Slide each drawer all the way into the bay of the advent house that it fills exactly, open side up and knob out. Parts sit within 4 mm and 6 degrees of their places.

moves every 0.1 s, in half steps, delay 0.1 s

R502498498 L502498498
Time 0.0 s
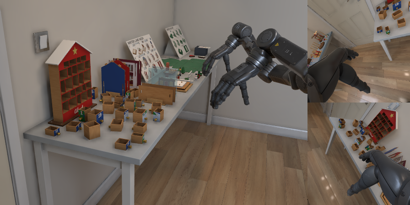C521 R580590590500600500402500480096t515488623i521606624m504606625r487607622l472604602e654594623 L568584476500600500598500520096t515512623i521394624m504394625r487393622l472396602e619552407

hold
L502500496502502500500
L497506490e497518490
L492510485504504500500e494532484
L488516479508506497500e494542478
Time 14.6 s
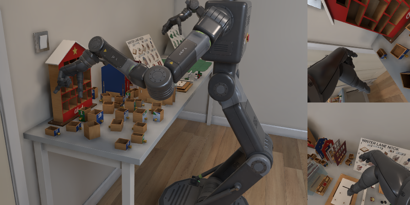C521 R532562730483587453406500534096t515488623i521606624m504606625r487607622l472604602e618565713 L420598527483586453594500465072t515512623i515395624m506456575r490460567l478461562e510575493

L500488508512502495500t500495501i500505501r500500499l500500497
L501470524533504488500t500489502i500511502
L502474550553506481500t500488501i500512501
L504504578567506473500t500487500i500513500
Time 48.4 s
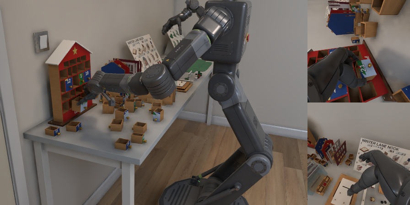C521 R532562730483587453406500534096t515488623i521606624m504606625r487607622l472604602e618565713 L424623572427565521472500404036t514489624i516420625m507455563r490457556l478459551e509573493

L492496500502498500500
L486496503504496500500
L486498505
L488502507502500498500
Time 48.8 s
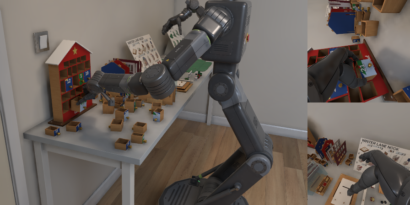C521 R532562730483587453406500534096t515488623i521606624m504606625r487607622l472604602e618565713 L422623573427564521473501404036t515489624i516420625m507455563r490457556l478459551e508574494

L476496505498508490500
L464492504495514482500
L472490503495512486500
hold
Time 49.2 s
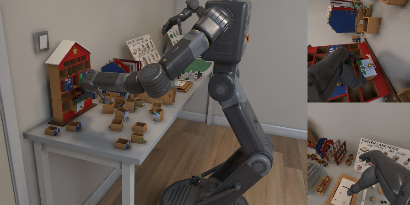C521 R532562730483587453406500534096t515488623i521606624m504606625r487607622l472604602e618565713 L417622574433570524468502405037t515489624i516420625m507455563r490457556l478459551e502573501

hold
hold
Lt503473495
hold
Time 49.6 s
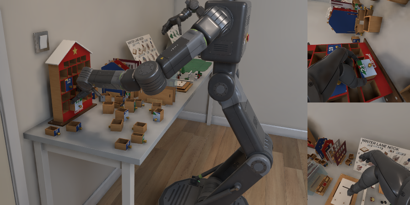C521 R532562730483587453406500534096t515488623i521606624m504606625r487607622l472604602e618565713 L417622574434571524467502406037t515489624i516420625m507455563r490457556l478459551e502573501

L498498500t502479498i501520497
L488498503t500493500i500507500
L478498507502500502500t499500500i500499500
L480498505t500501500i501499500
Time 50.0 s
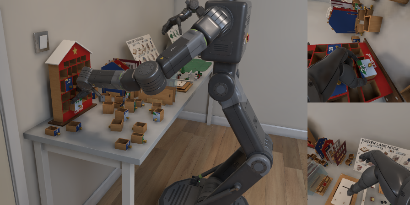C521 R532562730483587453406500534096t515488623i521606624m504606625r487607622l472604602e618565713 L416622575434571524467501406037t515489624i515420625m507455563r490457556l478459551e502573502

L492500502500500500500t500502500i501499500
Lt500502500i500499500
Lt500504500i500496500m500501502r500501501l500501501
L512500493t500502500m500501506r500500503l501502503
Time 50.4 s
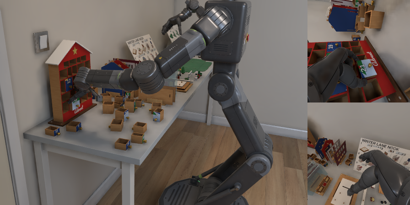C521 R532562730483587453406500534096t515488623i521606624m504606625r487607622l472604602e618565713 L413622576434571525467502406041t515492624i516417626m507455563r490457556l478459551e500573505

L526506491r500501504l501502505
L554522505t500499500i499499500m500500506r500503504e524504465
L569534521m500500506r500502505
L552530533r500501505l500500502
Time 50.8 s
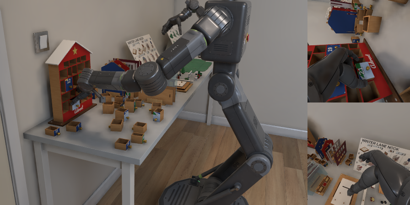C521 R532562730483587453406500534096t515488623i521606624m504606625r487607622l472604602e618565713 L421625576434571525467502406044t515494624i515414626m507456570r490460561l479461556e505574499

L520518533
L489508527m500500501l500500502
L471502517r500500501
L469498511r500500501l501500502
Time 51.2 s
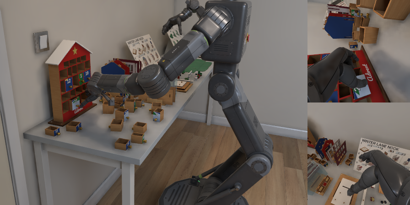C521 R532562730483587453406500534096t515488623i521606624m504606625r487607622l472604602e618565713 L423629582434571525467502406043t515493624i515414626m507456574r490460565l478461558e504576503

L478496507
L488498503
L498498500
L524498491500498500500
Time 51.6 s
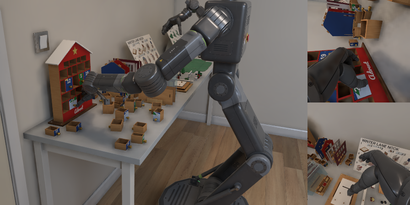C521 R532562730483587453406500534096t515488623i521606624m504606625r487607622l472604602e618565713 L420629584434571525467502406044t516493624i515414626m507456574r490460566l479461559e502576506

L559494487500496500500
L598486497498494500500
L623476514500492500500
L629470530502492500500
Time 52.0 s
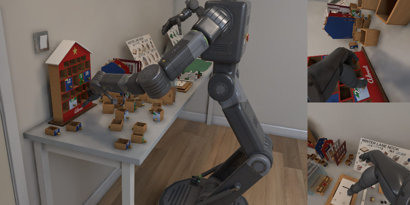C521 R532562730483587453406500534096t515488623i521606624m504606625r487607622l472604602e618565713 L433627583433571521470500405043t515493624i515414626m507456574r490460566l479461559e508573493

L618470540502492500500
L616468548500490500500
L620472552500488500500
L620482554500488500500e574582534
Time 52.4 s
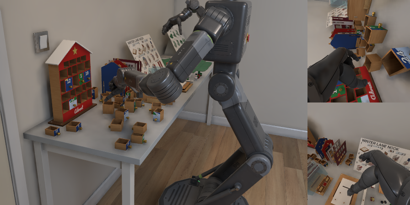C521 R532562730483587453406500534096t515488623i521606624m504606625r487607622l472604602e618565713 L458621592432571518476501403043t515493624i515414626m507456574r490460566l479461559e519581491

L618496554500486502500
L588518542498488502500
L551538524498492502500
L520538509500496500500
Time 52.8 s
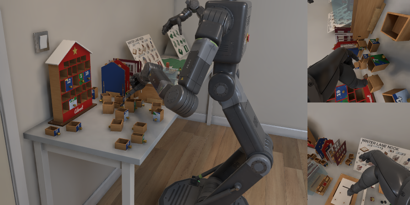C521 R533562730483586453406500534096t515488623i521606624m504606625r487607622l472604602e618565713 L479622601430571511484500401043t515493624i515414626m507456574r490460566l479461559e533595500

hold
hold
L498500500
L498500500
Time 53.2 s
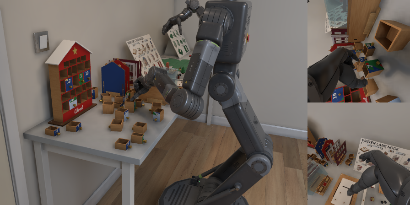C521 R532562730483587453406500534096t515488623i521606624m504606625r487607622l472604602e618565713 L481626602430570511486501401043t515493624i515414626m507456574r490460566l479461559e535596500

Lt500497500i500503500
L496502500t500496500i500504500
L496508500t500496500i500504500
L496518500t500496500i500504500
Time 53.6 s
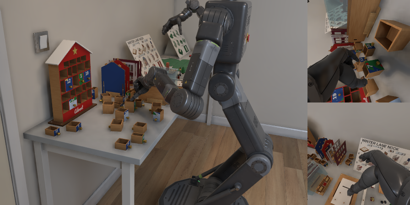C521 R532562730483587453406500534096t515488623i521606624m504606625r487607622l472604602e618565713 L481627602430570511485501401039t515490624i515417626m507456574r490460566l479461559e535597501

L498524498498500500500t500496500i500505500
L500526498i500505500
L500524498t500497500i500505500
L498520500t500496500i500506500
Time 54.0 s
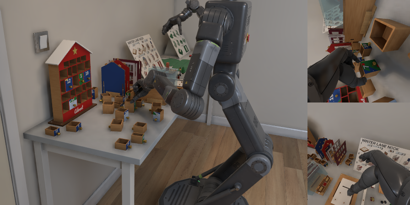C521 R532562730483587453406500534096t515488623i521606624m504606625r487607622l472604602e618565713 L481631602430571510485500401032t515486624i515422626m507456574r490460566l479461559e537597501

L498514500t500496500i500506500
Lt500496500i500506500
Lt500499500i500503500
Lt501489498i502511497m500500499r500500498l500500499
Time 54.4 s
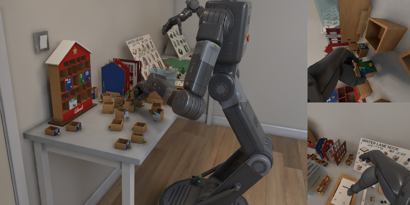C521 R532562730483587453406500534096t515488623i521606624m504606625r487607622l472604602e618565713 L481634602430570510485500401027t515484625i515427626m507456574r490460566l479461559e537598502

Lt502480496i503520495m500500497r500500497l500500497
Lt502475494i503524493
L496490496i503523493m500500497r500500497l501499497
L490460492t502474494i503524493m500500497r500500497
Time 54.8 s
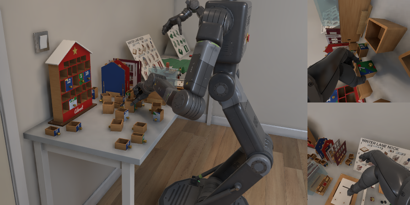C521 R532562730483587453406500534096t515488623i521606624m504606625r487607622l472604602e618565713 L481634602430571510485500401025t515482624i515429625m507456571r490460563l479461557e537597501

L477430483500502502500t502475494m500500497l501499498
L448412465502506502500m500500497r500500497l500500498
L420408448502506504500
L401414435502506504500m500500497r500499497l500500498
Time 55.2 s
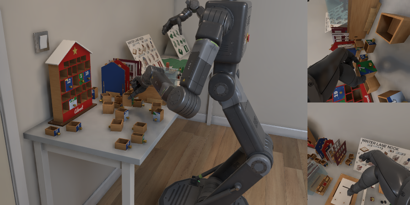C521 R533562730483586453406500534096t515488623i521606624m504606625r487607622l472604602e618565713 L474620598429570512483500401024t515482624i514429625m507456567r490460560l479460554e526588494

L395428433500508504500
L387434432500508504500m500500497r500499498l500499498
L383442440502506504500
L378450450502506504500e456440492
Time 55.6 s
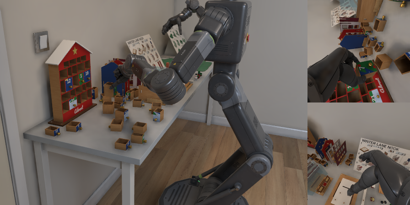C521 R532562730483587453406500534096t515488623i521606624m504606625r487607622l472604602e618565713 L452605584428567516478499402024t515482624i514429625m507456564r490459557l478459552e513569484

L380458466502506504500m500499499r499499499l500499499
L398474489
L430488507502502502500
L465498510r500498499
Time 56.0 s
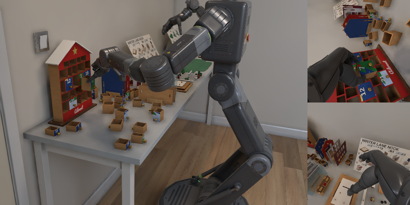C521 R532562730483587453406500534096t515488623i521606624m504606625r487607622l472604602e618565713 L431598579427565519475500403025t515482624i514429625m507455563r490458556l478458551e507564487

hold
hold
hold
hold
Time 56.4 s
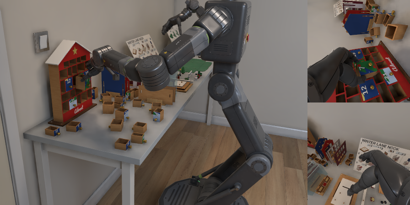C521 R532562730483587453406500534096t515488623i521606624m504606625r487607622l472604602e618565713 L427598580426565519475500403025t515482624i514429625m507455563r490457555l478458550e505565490

L492500502498500500500
L486500503
L486500507498502500500
L486502507498502500500
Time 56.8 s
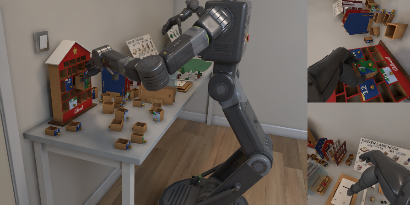C521 R532562730483587453406500534096t515488623i521606624m504606625r487607622l472604602e618565713 L425598581427565519475499403025t515482624i514429625m507455563r490457555l478458550e503566492

L474498505496510492500
L464494500495520486500
L472490501497518488500
hold
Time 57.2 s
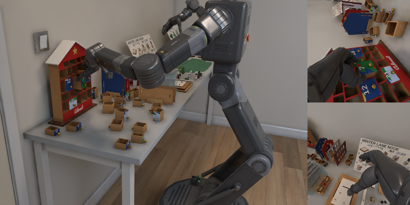C521 R532562730483587453406500534096t515488623i521606624m504606625r487607622l472604602e618565713 L420598582433570523466498406025t515482624i514429625m507455563r490457555l478458550e498564499

hold
Lt500475494
hold
hold
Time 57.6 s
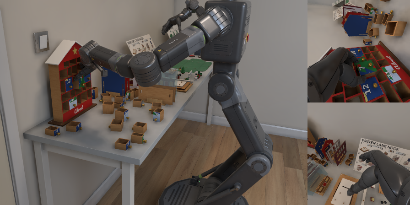C521 R532562730483587453406500534096t515488623i521606624m504606625r487607622l472604602e618565713 L419597582434571524464498407025t514482624i514429625m507455563r490457555l478458550e498564499

L488500501t501481496i503519495
L480500507502500502500t501494499i501506499
L482498505t500501500i500499500
L492498502500500500500t500501500i500499500
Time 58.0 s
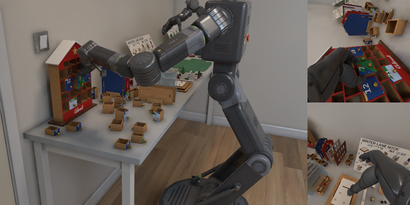C521 R532562730483587453406500534096t515488623i521606624m504606625r487607622l472604602e618565713 L417598583433570524464499407026t514483624i514428625m507455563r490457555l478458550e497565501

Lt499502500i500498500
L500498498t499502500i500498500
L512502493t499506500i500494500m500501502r500501501l500501501
L529508489t499510500i500490500m500501506r500501502l501503503
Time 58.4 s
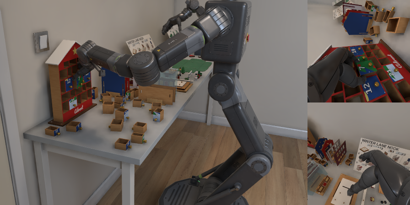C521 R532562730483587453406500534096t515488623i521606624m504606625r487607622l472604602e618565713 L416597583433571524464498407030t515484624i514425625m507455563r490457556l478458550e497565501

L556524501t500507500i501492500m500502507r500502506l500501504
L571536515t501502500m500501507r500501504l500501503
L553532527m499500505r500501506l501501506
L519520531m499499504r500501505l501501504
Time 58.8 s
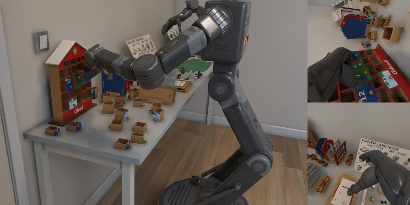C521 R532562730483587453406500534096t515488623i521606624m504606625r487607622l472604602e618565713 L426602584433571524464498407040t515492624i515416625m507457570r490459560l478460554e501566496

L487508527t500499500l501500504
L469502519m500500501
L467498510r500500501
L478498507
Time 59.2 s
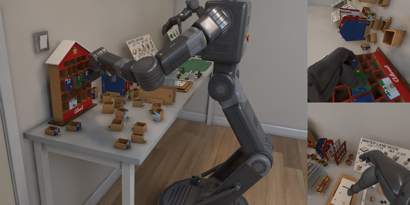C521 R532562730483587453406500534096t515488623i521606624m504606625r487607622l472604602e618565713 L425605590433571524464498407040t515491624i515416625m506456574r490460565l479461559e499569502

L488498503
L498498498
L529504487500500498500e511494475
L563514475t499498500e529492447
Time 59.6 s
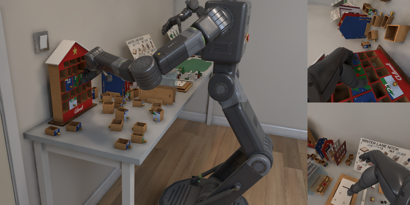C521 R532562730483587453406500534096t515488623i521606624m504606625r487607622l472604602e618565713 L423605591434571524464499407040t516491624i515416625m506457574r490460566l479461560e499568502

L598534463498500496500t500499500
L616552456498502494500
L624558454498502492500
L626554454498502492500
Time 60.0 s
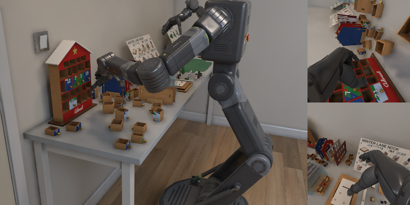C521 R532562730483587453406500534096t515488623i521606624m504606625r487607622l472604602e618565713 L440611585436573524464498407039t515490624i515416625m506457574r490460566l479461560e507568490

L628544454498502490500
L622538456498502490500
L588544468498502490500
L547550484
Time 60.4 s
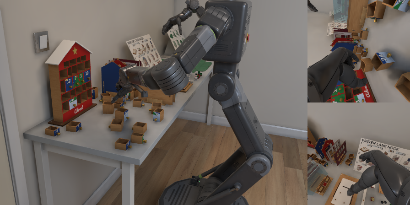C521 R532562730483586453406500534096t515488623i521606624m504606625r487607622l472604602e618565713 L469622574441577523463500407039t515490624i515416625m506457574r490460566l479461560e521563475

L516538495
L504516498500500498500
hold
hold
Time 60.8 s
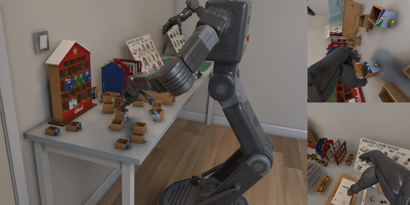C521 R532562730483587453406500534096t515488623i521606624m504606625r487607622l472604602e618565713 L473628573443579524463501407039t515490624i515416625m506457574r490460566l479461560e522564475

hold
L496510500t500495500i500505500
L496522500
L496528500498500500500i500505500
L498528500t500496500i500505500
